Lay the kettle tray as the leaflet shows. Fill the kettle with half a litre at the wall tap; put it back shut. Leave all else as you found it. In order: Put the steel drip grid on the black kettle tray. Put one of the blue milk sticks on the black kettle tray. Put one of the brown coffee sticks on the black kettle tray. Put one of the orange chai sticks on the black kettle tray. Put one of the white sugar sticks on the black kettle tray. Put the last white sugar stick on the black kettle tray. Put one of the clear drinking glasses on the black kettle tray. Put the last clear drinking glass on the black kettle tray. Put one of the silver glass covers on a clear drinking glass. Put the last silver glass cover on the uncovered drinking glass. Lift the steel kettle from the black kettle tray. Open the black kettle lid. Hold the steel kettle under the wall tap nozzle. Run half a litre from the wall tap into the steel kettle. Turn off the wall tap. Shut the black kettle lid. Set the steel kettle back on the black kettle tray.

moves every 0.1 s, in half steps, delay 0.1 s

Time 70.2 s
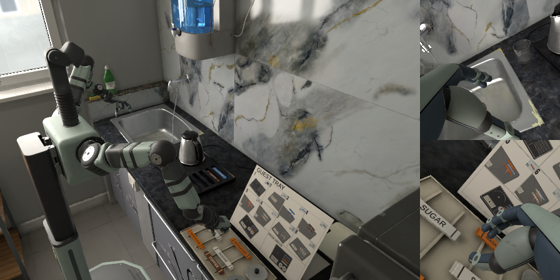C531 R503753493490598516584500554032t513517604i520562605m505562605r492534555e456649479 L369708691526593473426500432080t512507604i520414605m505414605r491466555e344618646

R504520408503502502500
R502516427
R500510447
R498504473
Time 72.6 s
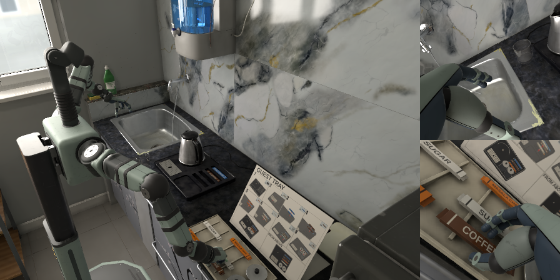C531 R498771476489598518585500552032t513517604i520562605m505562605r492534555e450667464 L369708691525593473426500432080t512507604i520414605m505414605r491466555e344618646

hold
Rt501508500i498492500m498494500
R498498499
hold
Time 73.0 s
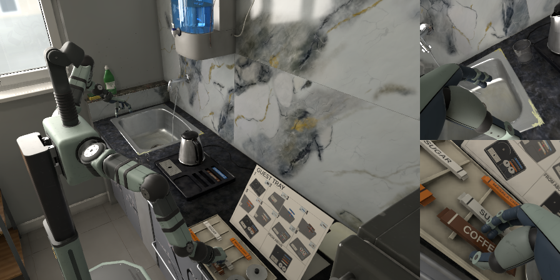C531 R498770476489598518585500552022t513522604i518556606m504558605r492534555e450667464 L369708691525593473426500432080t512507604i520414605m505414605r491466555e344618646

Rt500503500
hold
hold
hold
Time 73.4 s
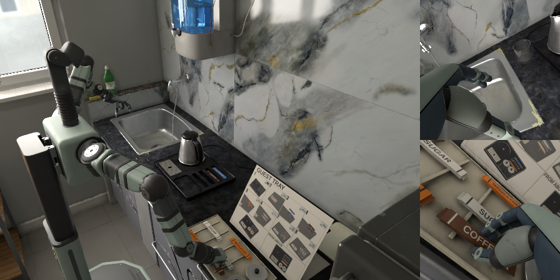C531 R498770476489598518585500552018t513524605i518554606m503556605r492534555e450667464 L369708691525593473426500432080t512507604i520414605m505414605r491466555e344618646

hold
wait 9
R497474500
R496450502
R498446506
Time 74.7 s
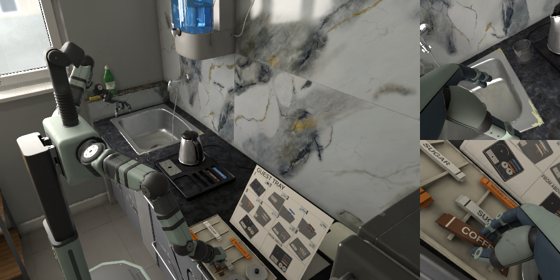C531 R498765476489598518585500552018t513524605i518554606m503556605r492534555e451662466 L369708690525593473426500432080t512507604i520414605m505414605r491466555e344618646

R499454512i500499500
R502464534
R503472560
R506476582e516462542
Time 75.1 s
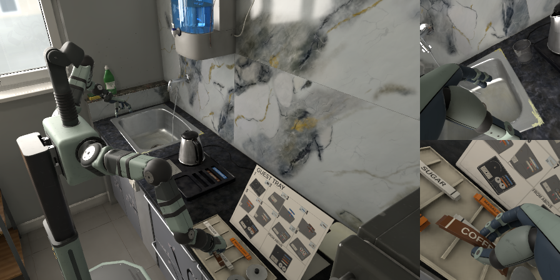C531 R499757483489598518585500552018t513524605i518554606m503556605r492534555e454654472 L369708691525593473426500432080t512507604i520414605m505414605r491466555e344618646

R507476598500498500500
R508478603
R507482605
R507484605
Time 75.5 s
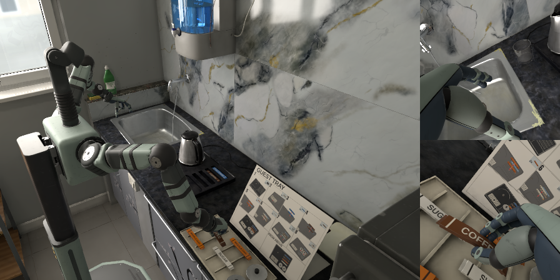C531 R501753505489598518585500553018t513524605i518554606m503556605r492534555e458646483 L369708691525593473426500432080t512507604i520414605m505414605r491466555e344618646

R506486602
R508488603
R508488603
R506490602
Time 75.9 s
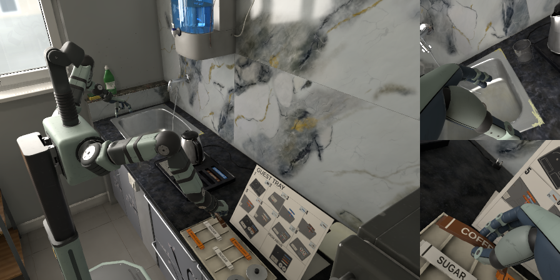C531 R503751531489598518585500553018t513524605i518554606m503556605r492534555e460643497 L369708691525593473426500432080t512507604i520414605m505414605r491466555e344618646

R507492605
R505494606
R505496604501500498500
R504498605
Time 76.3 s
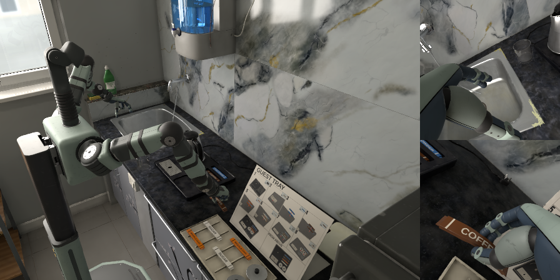C531 R504750554489598518585500553018t513524605i518554606m503556605r492534555e461642511 L369708691525593473426500432080t512507604i520414605m505414605r491466555e344618646

R503498602
R502500604
R501502603
R499504602
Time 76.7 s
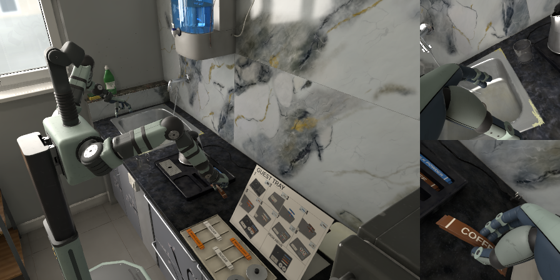C531 R504751577489598518585500553018t513524605i518554606m503556605r492534555e460645527 L369708691526593473426500432080t512507604i520414605m505414605r491466555e344618646

R498506603
R495508601
R492510601501498498500
R489514602
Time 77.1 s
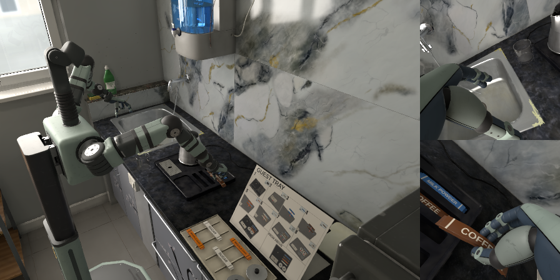C531 R503753600489598518585500553018t513524605i518554606m503556605r492534555e456652541 L369708691526593473426500432080t512507604i520414605m505414605r491466555e344618646

R484516598
R480518590
R478518576
R481516548
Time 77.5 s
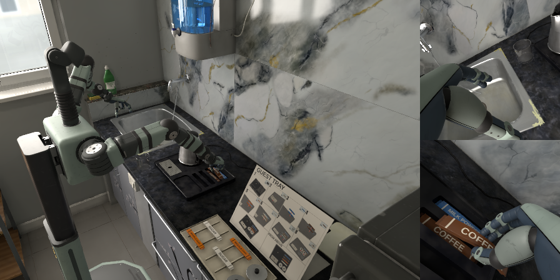C531 R499757618488598518585500553018t513524605i518554606m503556605r492534555e451663553 L369708691526593472426500432080t512507604i520414605m505414605r491466555e344618646

R488512523
R494506508
R498502499500498500500
R501498496
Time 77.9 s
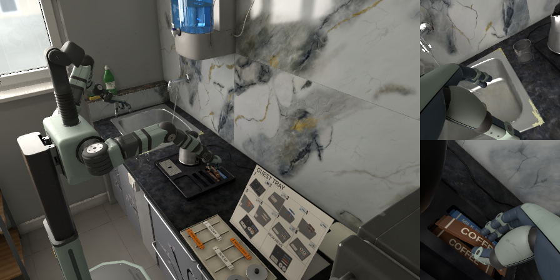C531 R498759621489598518584500554018t513524605i518554606m503556605r492534555e449666555 L369708691526593473426500432080t512507604i520414605m505414605r491466555e344618646

hold
hold
hold
R499498494
R500498493
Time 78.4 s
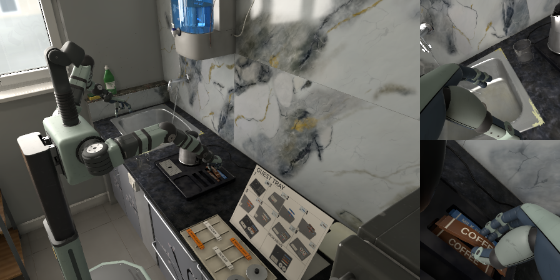C531 R498759621489598518584500554018t513524605i518554606m503556605r492534555e449666555 L369708691526593472426500432080t512507604i520414605m505414605r491466555e344618646

hold
hold
hold
hold
hold
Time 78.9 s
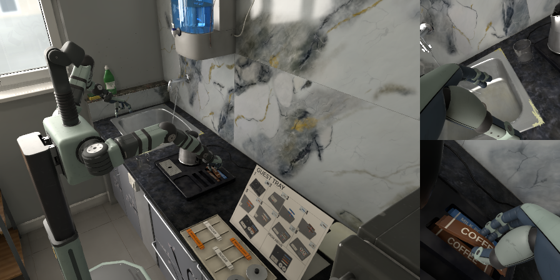C531 R498759621489598518584500554018t513524605i518554606m503556605r492534555e449666555 L369708691526593472426500432080t512507604i520414605m505414605r491466555e344618646

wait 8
R500500497
R502514501500502500500
R503528502500504500500
R500532500
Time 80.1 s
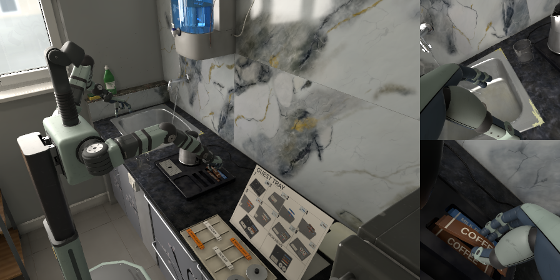C531 R498762622489598518585500553018t513524605i518554606m503556605r492534555e449670556 L369708691526593473426500432080t512507604i520414605m505414605r491466555e344618646

R500526497
R495514494
R490502493
R489496492
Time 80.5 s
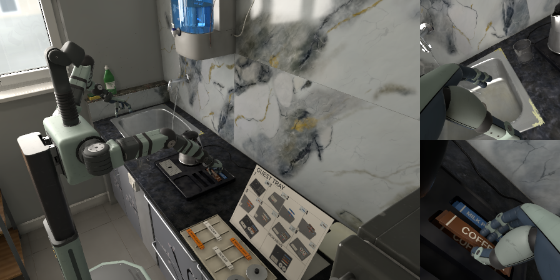C531 R498766621489598518585500553018t513524605i518554606m503556605r492534555e448673556 L369708691526593472426500432080t512507604i520414605m505414605r491466555e344618646

R490498490
hold
R500498497
R503498500
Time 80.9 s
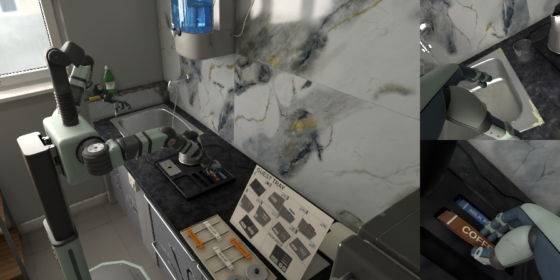C531 R497766621489598518585500552018t513524605i518554606m503556605r492534555e449672556 L369708691526593472426500432080t512507604i520414605m505414605r491466555e344618646

R503500500
hold
R500498497
hold
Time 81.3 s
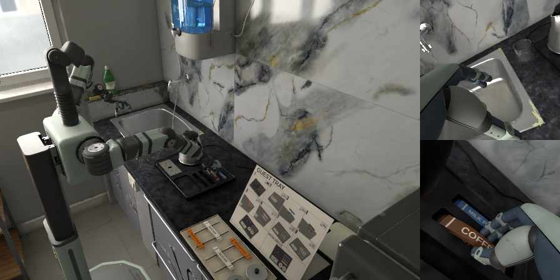C531 R497766621489598518585500552018t513524605i518554606m503556605r492534555e449673556 L369708691526593472426500432080t512507604i520414605m505414605r491466555e344618646

hold
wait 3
Rt499498500i502503500m502501500
R500496497t499494500i503507499m502504500
R500480497t499492500i502508500m502506500
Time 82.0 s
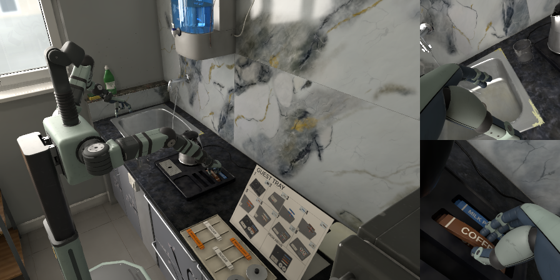C531 R497766621489598518585500553022t513522605i519556605m505557605r492534555e449673556 L369708691526593472426500432080t512507604i520414605m505414605r491466555e344618646

R499466494t500495500i501505500
R501470478497500498500i500502500
R501482458494500495500
R503486432494500495500
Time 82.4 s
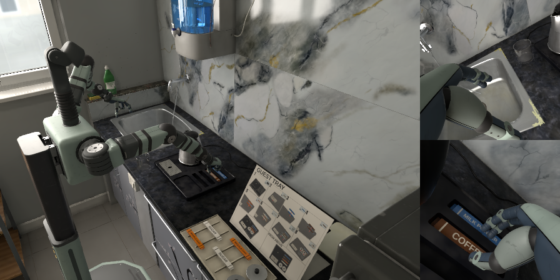C531 R498761618490598516585500552032t513517605i520561605m506562605r492534555e450665554 L369708691526593472426500432080t512507604i520414605m505414605r491466555e344618646

R503488410494500495500
R499488397492500497500
R495486394492500497500
R490484393492500497500
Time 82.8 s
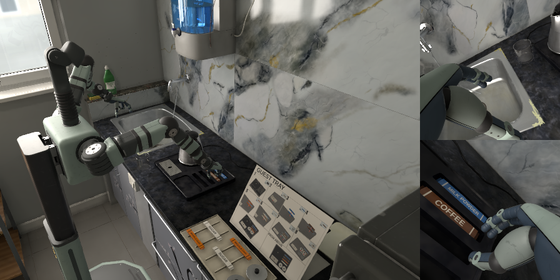C531 R498758596494599510585499552032t513517605i520561605m506562605r492534555e454653546 L369708691526593472426500432080t512507604i520414605m505414605r491466555e344618646

R486486395492500497500
R483488395495498496500
R482488394495498496500
R479488394494500498500
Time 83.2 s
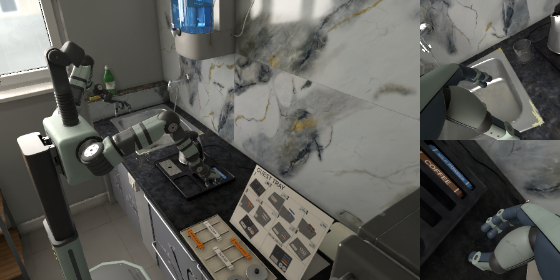C531 R495755573497600506585499553032t513517605i520561605m506562605r492534555e456644536 L369708691526593472426500432080t512507604i520414605m505414605r491466555e344618646

R475488396496500499500
R473490395497500498500
R472494397497500498500
R471496396496500499500
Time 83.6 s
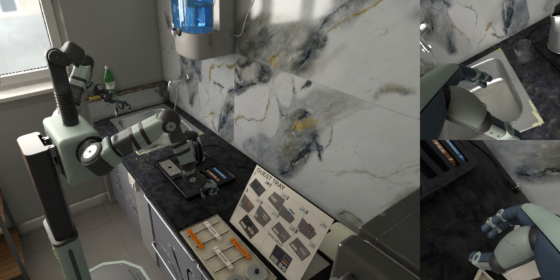C531 R491754553499600503585499553032t513517605i520561605m506562605r492534555e458638523 L369708691526593472426500432080t512507604i520414605m505414605r491466555e344618646

R472500394e509496424
R475504396498500499500
R478510396498500499500
R483516395497500500500
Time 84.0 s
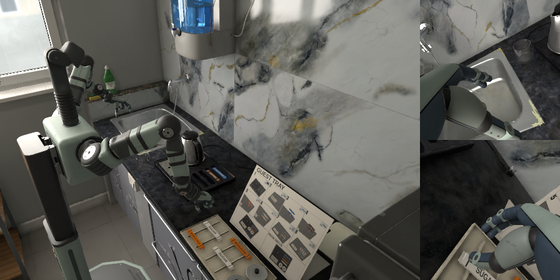C531 R485754528500600501585499553032t513517605i520561605m506562605r492534555e459639506 L369708691526593472426500432080t512507604i520414605m505414605r491466555e344618646

R491518401
R496514422
R498508443
R498502469498500499500
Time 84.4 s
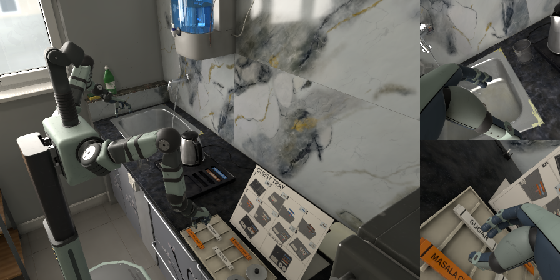C531 R484758510500600501585500553032t513517605i520561605m506562605r492534555e460643494 L369708691526593473426500432080t512507604i520414605m505414605r491466555e344618646

hold
hold
hold
hold
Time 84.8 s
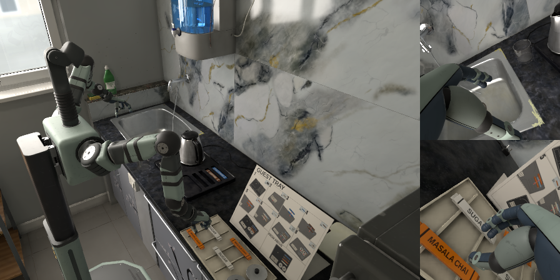C531 R484758509500600500585500553032t513517605i520561605m506562605r492534555e460643494 L369708691526593473426500432080t512507604i520414605m505414605r491466555e344618646

hold
R498500499
R497500500
hold
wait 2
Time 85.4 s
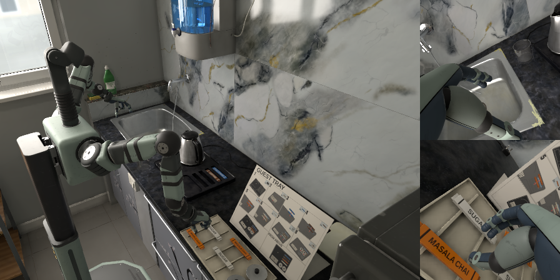C531 R484758509500600500585500553032t513517605i520561605m506562605r492534555e460643494 L369708691526593473426500432080t512507604i520414605m505414605r491466555e344618646

R488514496
R476530495
R472542494
R474548495
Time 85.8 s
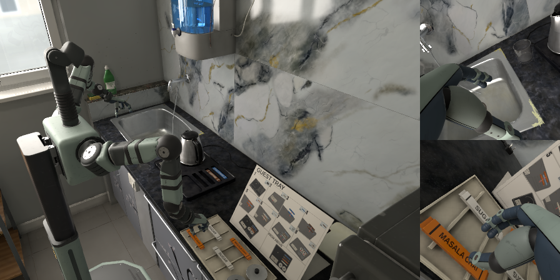C531 R480764509500600500585500553032t513517605i520561605m506562605r492534555e461649491 L369708691526593473426500432080t512507604i520414605m505414605r491466555e344618646

R481544496
R492534497500502500500
R497518500
hold
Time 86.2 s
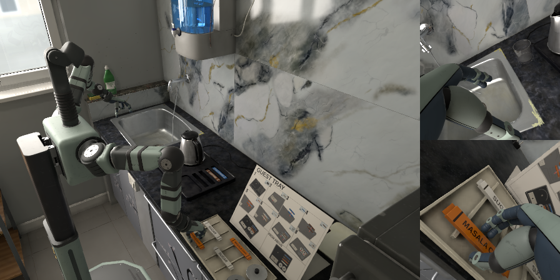C531 R478771509500600500585500552032t513517605i520561605m506562605r492534555e462657489 L369708691525593473426500432080t512507604i520414605m505414605r491466555e344618646

hold
Rt500504500i497494500m498494500
Rt501508500i497492500m498493500
Ri498493500
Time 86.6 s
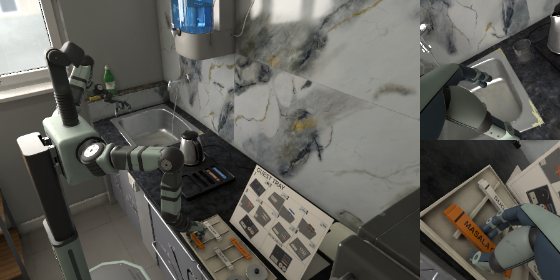C531 R478771509500600500585500552022t513522605i518556605m504557605r492534555e462657489 L369708691526593473426500432080t512507604i520414605m505414605r491466555e344618646

Ri500495500m499497500
Rt500504500i500498500
Rt500505499
Rt500505499
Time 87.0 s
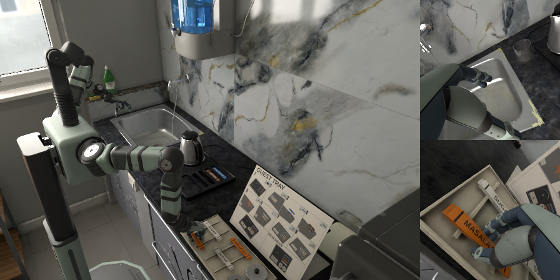C531 R478771509500600500585500552016t513525605i518553605m503555605r492534555e462657489 L369708691526593473426500432080t512507604i520414605m505414605r491466555e344618646

Rt500503499
Rt500499500
hold
hold
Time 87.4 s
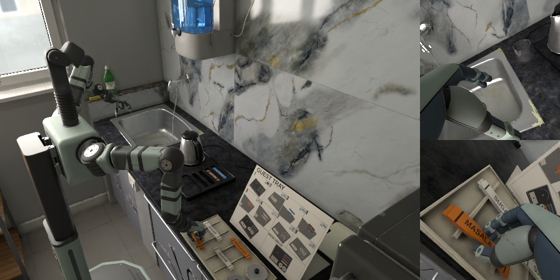C531 R478771509500600500585500552015t513526604i518553605m503555605r492534555e462657489 L369708691526593473426500432080t512507604i520414605m505414605r491466555e344618646

Rt500499500
hold
hold
hold
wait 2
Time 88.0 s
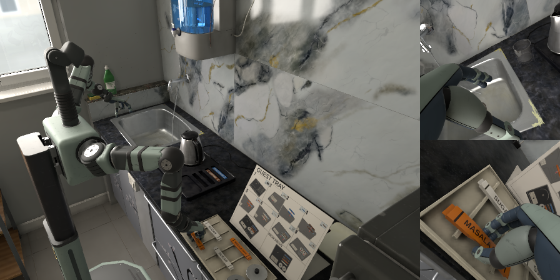C531 R478771509500600500585500552016t513525604i518553605m503555605r492534555e462657489 L369708691526593473426500432080t512507604i520414605m505414605r491466555e344618646

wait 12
R498476499
R498452499
R499448504
R500456510
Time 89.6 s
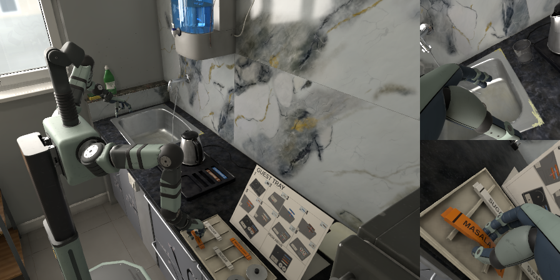C531 R478765508500600500585500552016t513525604i518553605m503555605r492534555e461650491 L369708691525593473426500432080t512507604i520414605m505414605r491466555e344618646

R504460531
R510462553
R514462575500498500500
R516464589
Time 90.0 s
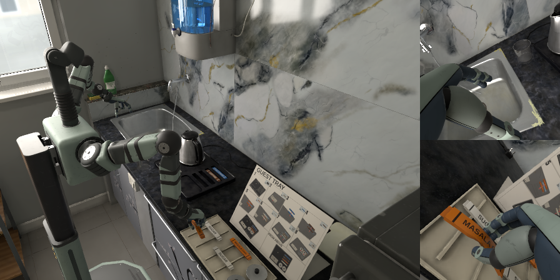C531 R480755520500600500585500553016t513525604i517553605m503555605r492534555e460640501 L369708691525593473426500432080t512507604i520414605m505414605r491466555e344618646

R517468598
R517476600
R516484602
R515492604
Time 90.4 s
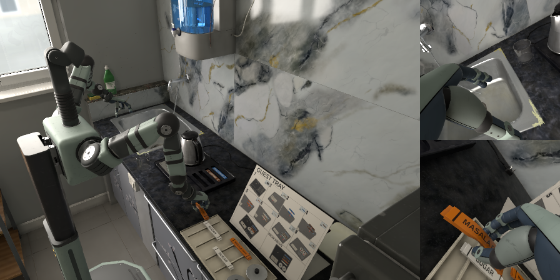C531 R484750542500600499585500553016t513525604i518553605m503555605r492534555e456634520 L369708691526593473426500432080t512507604i520414605m505414605r491466555e344618646

R513498602503498500500
R512504601
R511508603
R508510603
